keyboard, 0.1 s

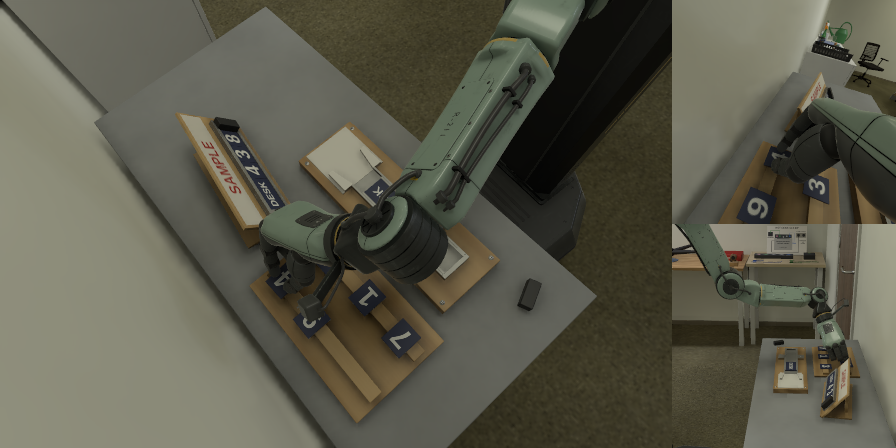R -133 603 167, -31 92 -25, -65 -1 76, 5, tips 19 37 149, 22 70 151, 8 52 81, -13 48 72. Base. Camera 1457, -8 92 37, 100 9 0

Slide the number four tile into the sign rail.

> d5 r13 w4 x5 thumb 0 -2 0 index 0 1 0 ring 0 1 -1
